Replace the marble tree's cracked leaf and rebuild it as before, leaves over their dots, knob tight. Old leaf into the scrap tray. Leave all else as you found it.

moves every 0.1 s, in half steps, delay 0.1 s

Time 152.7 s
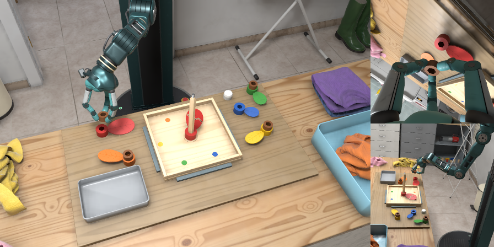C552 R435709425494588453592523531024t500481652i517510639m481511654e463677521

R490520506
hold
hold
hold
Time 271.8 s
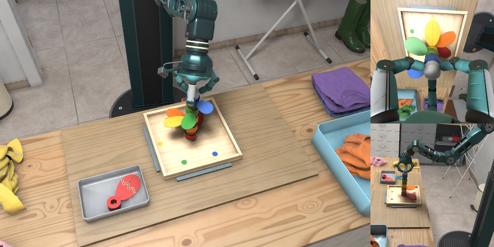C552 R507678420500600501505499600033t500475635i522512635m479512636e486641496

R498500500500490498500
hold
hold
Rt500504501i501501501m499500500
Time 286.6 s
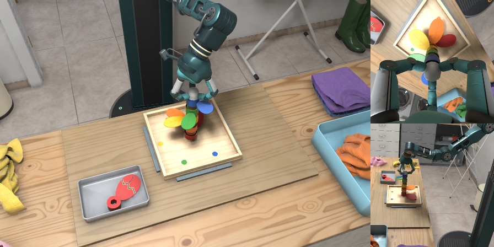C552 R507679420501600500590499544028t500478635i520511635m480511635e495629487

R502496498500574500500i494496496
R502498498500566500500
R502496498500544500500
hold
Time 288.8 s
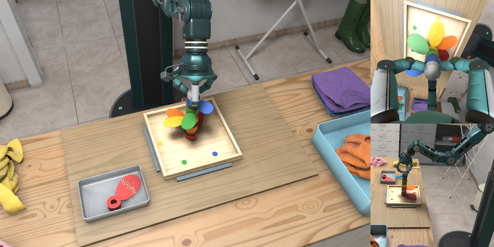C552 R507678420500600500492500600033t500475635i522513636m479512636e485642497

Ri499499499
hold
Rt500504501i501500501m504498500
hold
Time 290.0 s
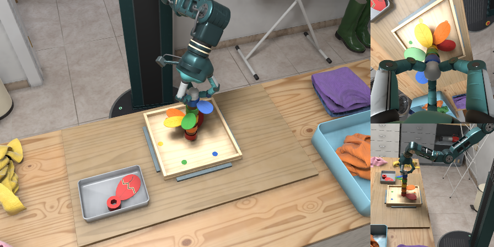C552 R507679420501600500570499571028t500478635i520511635m481511636e491636493

R500498500500608502500
R500498500500588500500
R500498500500572500500m513492491
R502498500500564500500t500509495i490494494m512493492
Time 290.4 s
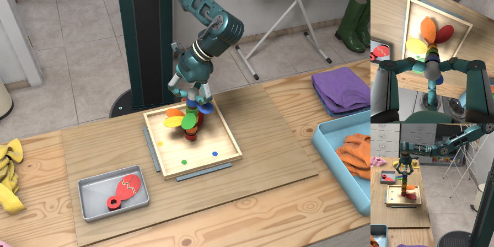C552 R507679420500600500600500504027t500478635i519511635m481511636e497621482

R500498500500544500500t500507496i493496496m509494494
Rm508494494
R500498500500504498500m508494494
Rm508494494
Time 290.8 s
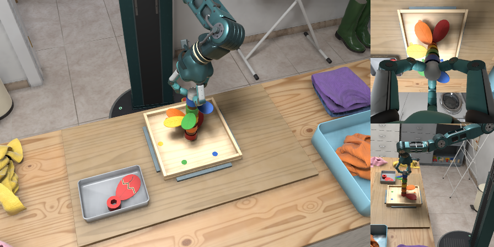C552 R507679420499600500598501479028t500478636i520511635m481511636e498609476

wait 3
Ri493495496m508494494
R502496500i493495496m508494494
Ri493495496m508494494
Ri493495496m508494494
Ri493495496m508493494
Rt500508495i492494495m509493493
Rt500505497i494496497m506495496
Rt500501499i499499499m502499499
R502496500500494500500t500499500i501500500m499500500
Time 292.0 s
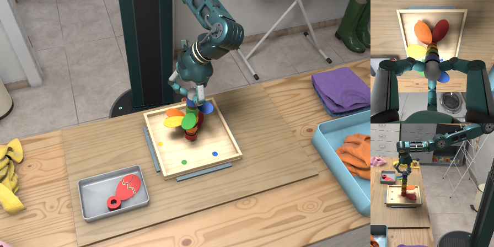C552 R507679420500600500598500479028t500478636i520511635m481511636e498609476

R502498500500480500500t500499500i501501500m499501500
R502498500500462500500t500498500i501501500m498501500
R500500500500436500500
R500500502500414500500t500500499
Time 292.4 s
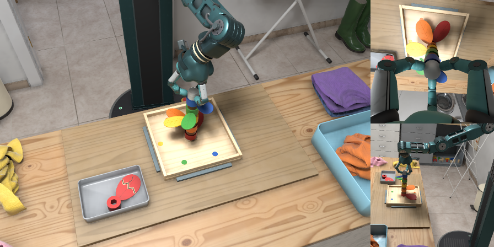C552 R507678420501600500600500494032t500475636i522512636m480512636e498615479

R500502502500400502500i500500499
R498500502500388500500
R498500502500382500500
R498500500498380500500
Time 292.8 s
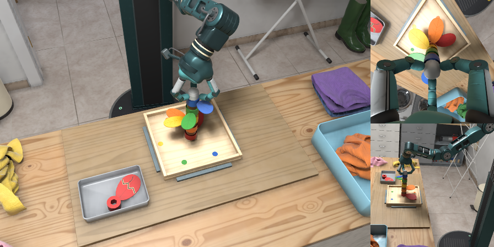C552 R507678420500600501579499562034t500474636i522513636m479512636e494632489

R498500500500382500500
R498498500500384500500
R498498498498416500500
R498500498498464500500
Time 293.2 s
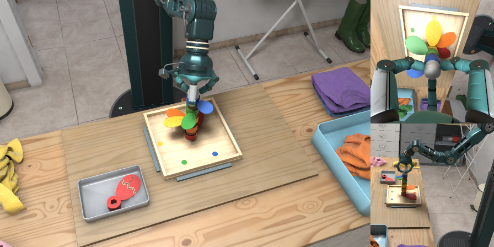C552 R507678420500600501501499600034t500475635i522513635m479512636e486641496

R500502500m500500499
hold
hold
hold
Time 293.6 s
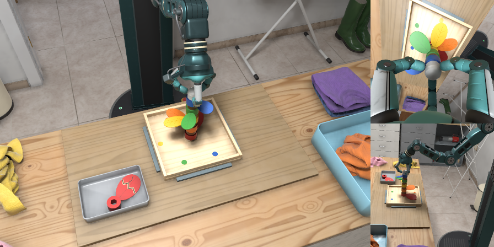C552 R507678420499600500485500599034t500475635i522513635m479512636e484642497

hold
R500502502
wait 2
Ri499500501m500500501
Rt500500501
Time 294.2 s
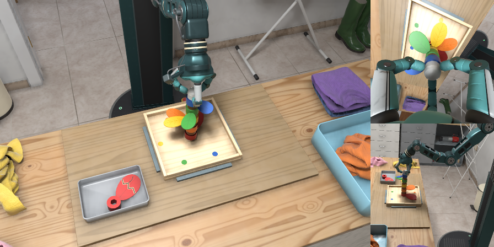C552 R507678420500600500486500599034t500475635i522513636m478512636e484642497

Rt500503501i498499501m502499501
Rt500504501i496498500m504498500
R500500500500506500500t500504500i498499500m504498500
R500500500500518500500t500500499i499499499m501499499
R500500500500540500500t500504497i493496496m507496496
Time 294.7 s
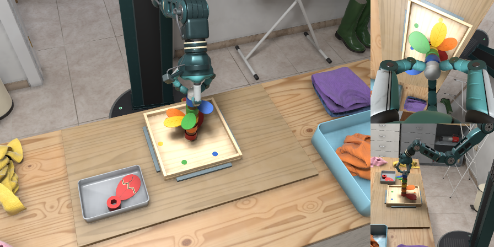C552 R507678420500600500489500599030t500477637i521512637m480511637e485642497

R500500500500576500500t500508495i488493492m511494492
R500500500500606500500i489494493
R500498498500618500500t500508495i489494493m511494493
R500498498500620500500t500509495i488493492m512493492
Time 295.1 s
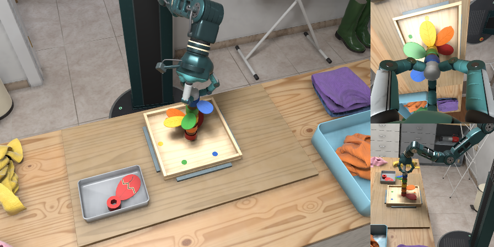C552 R507679420500600501549499587027t500478636i519511636m481511636e489639495

R500498498500618500500t500510494i486492491m514492490
R500498498500612502500
R500498500500592502500
R500498500498572502500
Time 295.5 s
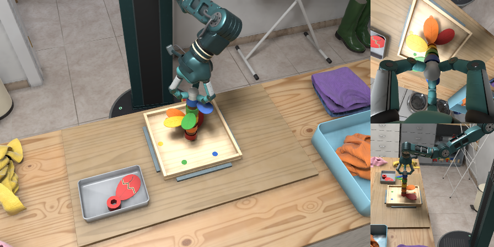C552 R507679420500600501598500521027t500478636i519511636m481511636e496625485

R500498498498566500500t500508495i489493493m511493493
R500498500500550500500t500507496i491494494m509494494
R500496500500524500500i490494494m510494494
Ri491494494
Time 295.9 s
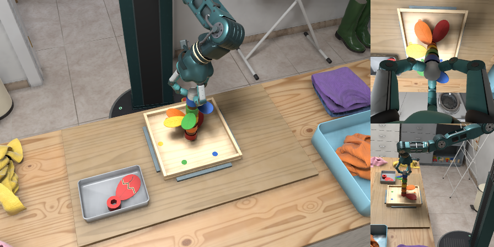C552 R507679420500600500598500480027t500478636i519511636m481511636e498610476

Rm509494494
hold
Rt500503498i495497497m505497497
Rt500499500i499500500m501500500
R500498500500492500500i501500500m499500500
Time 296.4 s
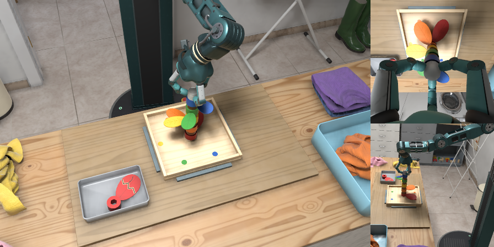C552 R507679420500600500598500479028t500478636i520511636m481511636e498609476

R500498500500478500500t500499500i501501500m498501500
R500500502500454500500t500499499i501501499
R500500502500426500500
R500500502500408500500
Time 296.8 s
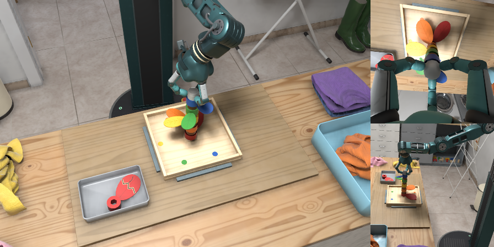C552 R507678420500600500600500497032t500475636i522512636m480512636e498616479

R500500500500396500500
R498500500500386500500
R498500502500382500500
R498500502498382500500
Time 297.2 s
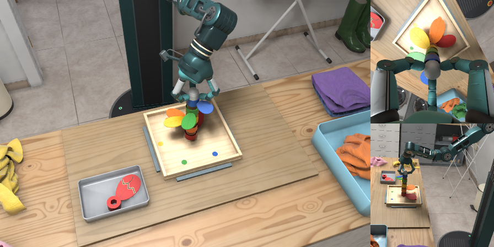C552 R507678420501600501574499567033t500475636i522513636m479512636e493633490

R498500500498380500500
R498500500498390500500
R498500498498432500500
R498500498500474500500
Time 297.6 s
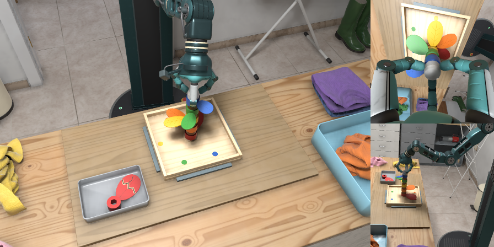C552 R507678420500600500497500600033t500475636i522513636m479512636e485642497

R500500500
hold
Rt500503501i498499501
R498500502500502500500t500505501i501500501
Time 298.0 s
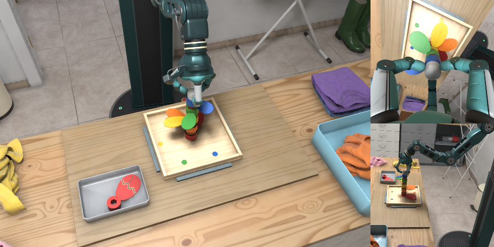C552 R507678420500600500485500599033t500475636i522513636m479512636e484642497

R500500500500504500500t500505501
R500500500500516500500t500501499i497498499m503498499
R500502502502534500500t500505496i491495495m509495495
R500502504502570500500t500509493i485492490m515492490
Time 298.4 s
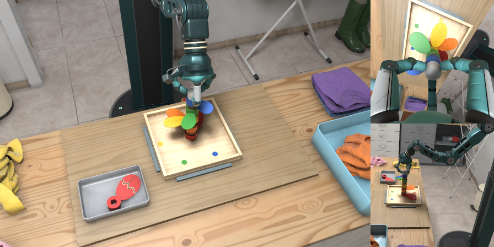C552 R507678420500600500490500600031t500478637i522513636m479512636e485642497

R500500502500602500500i488493492m513493491
R500498502500616500500i488493492m513493491
R502498502500620500500t500510494i487492492m513492491
R502498500500620502500
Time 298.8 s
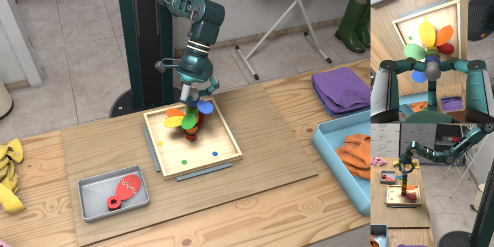C552 R507679420501600501554499584028t500478635i520511635m481511635e491637493

R502498500500616502500
R502498500500598502500
R502498500500576500500
R502498498500566500500
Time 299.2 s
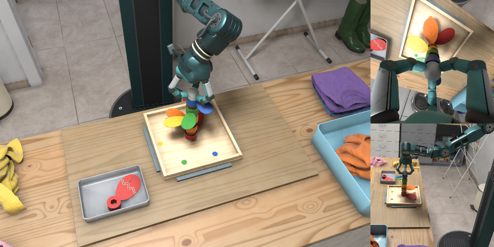C552 R507679420500600500599500517027t500479635i520512635m481511635e497622483

R502498498500554500500t500509494i488493492m512492492
R502498500500530500500t500510494i487492492m513492492
hold
Rt500509494i488493493m511493492
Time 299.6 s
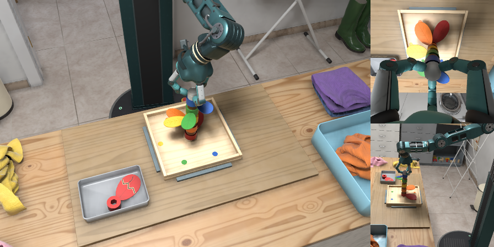C552 R507679420500600501598500479027t500479635i520511635m481511635e498608476

Rt500510494i487492492m513492491
Rt500506496i492495495m508495495
Rt500501499i498499499m502499499
R502498498498494500500t500499500i501500500m499500500
R502498498498480500500t500498500i501501500m499501500
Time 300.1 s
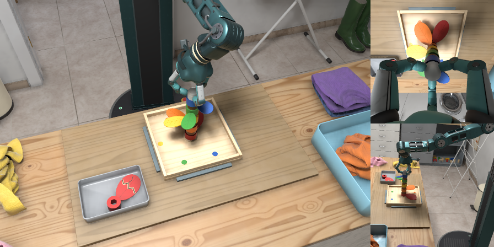C552 R507679420500600501598500479029t500478636i520512636m481511636e498608475

R502498500500460500500t500498500i501501500m499501500
R502500500500432500500
R500502500500412500500
R500502502500398500500
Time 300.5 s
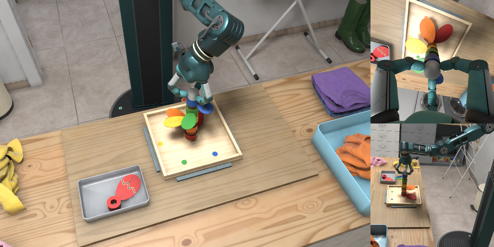C552 R507679420500600500598500518033t500475636i522513636m479512636e497620481

R498500502500388500500
R498500502500382500500t500501499
R498500502498380500500
R498500500498382500500
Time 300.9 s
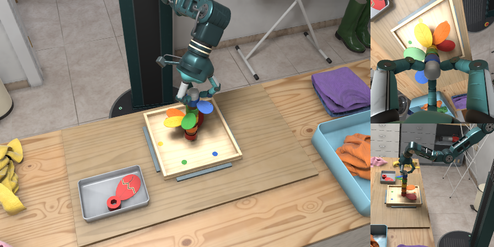C552 R507679420500600501552499586033t500475635i522513636m479512636e492636492

R498500500500386500500i499499500
R498498500500420500500
hold
R500500500500494498500
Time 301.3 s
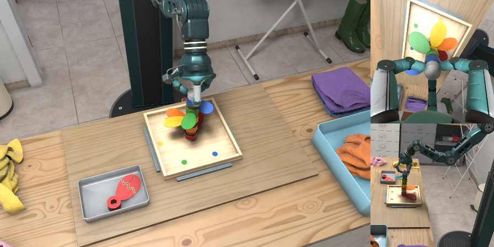C552 R507678420500600500486500599032t500476635i521512636m479512636e485642497

hold
R500500500500500500500
Rt500501501i501500500
Rt500504501
R500500500500502500500
R500502500500514500500t500499500i498499500m501499500
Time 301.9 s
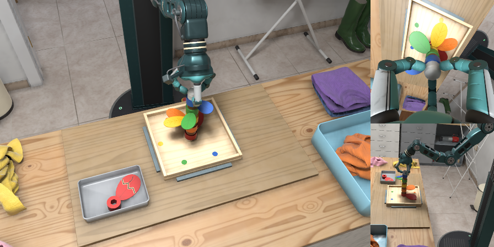C552 R507678420500600500485500599032t500477636i522513636m479512636e484642497

R500502502500530500500t500503498i493496497m507496497
R500500502500562500500t500507495i488493493m512493493
R500500502500596500500t500508495
R500498500500614502500i491495494
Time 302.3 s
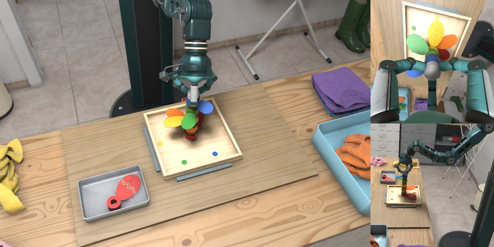C552 R507679420501600500511500599028t500478636i520511635m481511635e486641496

R500498500500620502500t500508495i490494493m511494493
R500498500500620500500t500509494i488493492m512493492
R502498500500618500500t500510494m513492492
R500496500500600502500
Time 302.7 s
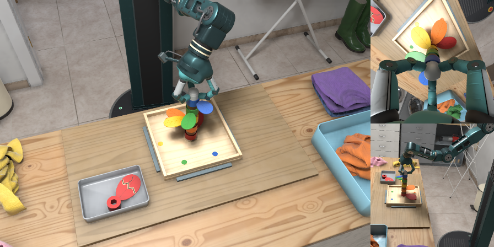C552 R507679420501600500583499556028t500478635i519511635m481511635e494632489

R500496500500578502500
R502496500500566500500
R502496500500560498500
R500496500500538498500
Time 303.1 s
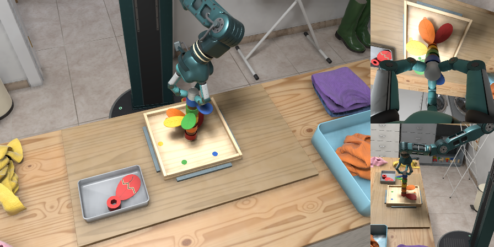C552 R507679420500600500600500495027t500478635i519511635m481511635e498616479

hold
R500500500500498500500
hold
hold
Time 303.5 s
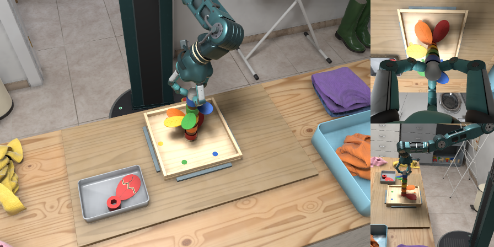C552 R507679420500600500598500481027t500479635i520512636m481511636e498610476

hold
R502500500500500500500
Rt500507496i490494494m509494494
Rt500502499i497498499m503498499
R502500500500498500500t500499500i501500500m499500500
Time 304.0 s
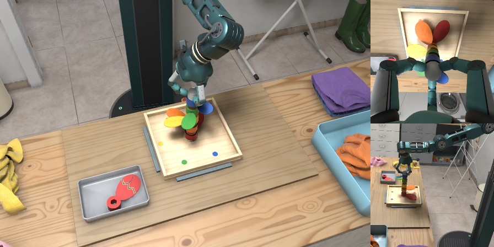C552 R507679420500600500598500482028t500478635i520512636m481511636e498611476

R502500500500488500500t500498500m499501500
R502500502500470500500t500498500i501501500m498501500
R500498502500440500500
R500498502500416500500
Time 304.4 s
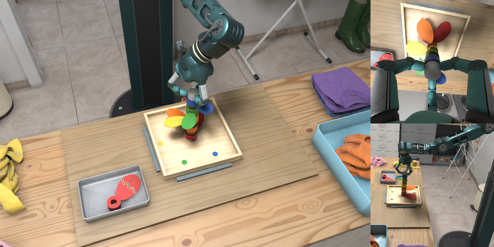C552 R507679420501600500600499499032t500476636i522513636m480512636e498615479

R500498502498406502500
R500498500498412502500
R498498500500446502500t500500499
hold
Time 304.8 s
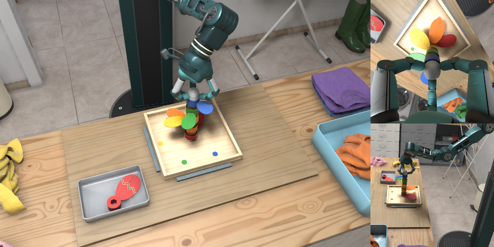C552 R507678420500600500581500559033t500475636i522513636m479512636e494631489

R500502500500498500500
hold
Rt500502501i497498500m503498500
Rt500504502i496498500m504498500
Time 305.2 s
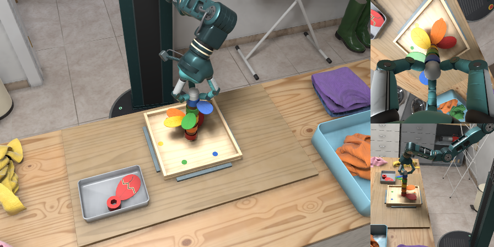C552 R507679420499600500579501561033t500475635i522513636m479512636e494633490

R500500500t500501501i496498500m501499500
Rt500502499i496498498m504498498
R500500500500504500500t500506496i490494493m510494493
R500500500500516500500t500510493i486492489m515491489
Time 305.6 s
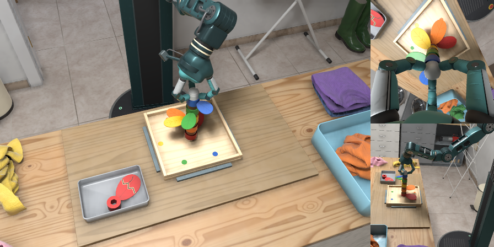C552 R507678420499600500579501561029t500477636i520512637m480511637e494632490

R500500500500530500500t500508495i489494492m511493492
R500498500500534498500i489493493m512493493
R500500500500498500500t500509495i487493491m513492491
hold
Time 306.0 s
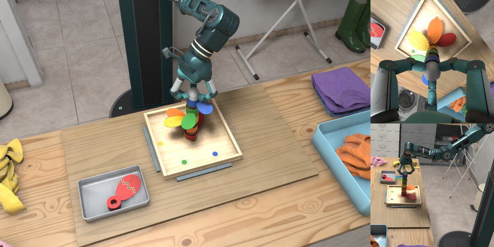C552 R507679420500600500588500547027t500478635i519511636m481511636e495630488

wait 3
Rt500508495i489493492m512493492
Rt500504498i495497497m506497497
Rt500499500i500500501m501500500
Ri501501500m499500500
Rt500498500i502501500m499501500
R500500500t500498500m498501500
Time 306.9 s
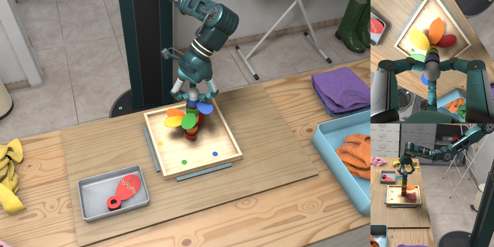C552 R507679420499600500585501553030t500476635i520512636m480512636e495631489

Rt500496500i503502500m497502500
Rt500492502i508505502m491505502
Rt500489508i513507510m488507510
Rt500489510i511506510m489506510
Rt500493508
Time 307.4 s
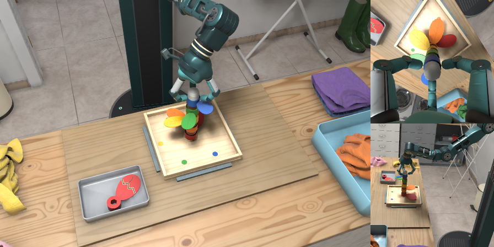C552 R507679420499600500585501553048t500468639i528516640m471516640e495631489

hold
hold
Rt500499501
Rt500499500m499500501
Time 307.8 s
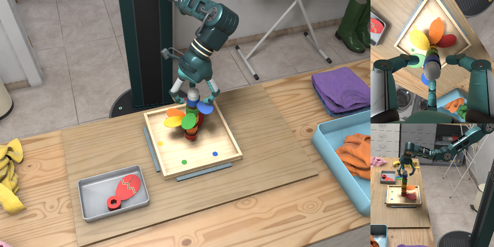C552 R507679420499600500585500553062t500461647i535520647m466520646e495631489

Rt500500499
Rt500499500
hold
Rm499501501
R500488500
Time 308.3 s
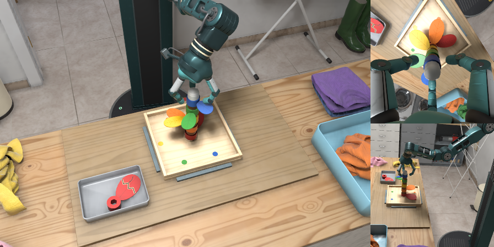C552 R507679420500600500585500553063t500460647i535520647m466520647e495631489

R500468500
R500452500
R500446500m500500499
R504454506498496500500
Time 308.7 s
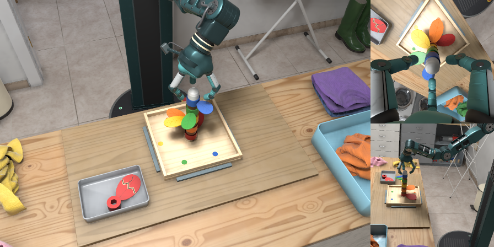C552 R507673420499600500585501553064t500459647i535520647m465520648e495630488

R510468512494492500500
R519478525490484500500
R527482535486478498500
R531486543484474497500
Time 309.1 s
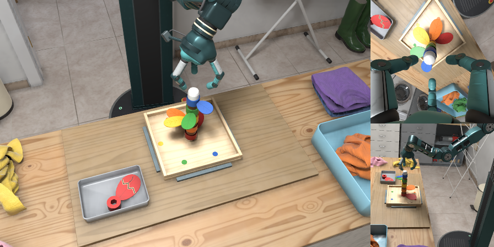C552 R509665423500600495581503558064t500459647i535520647m465520647e496632491

R532488549482470497500
R534488549482468495500
R536490549484468493500
R538490551486468494500
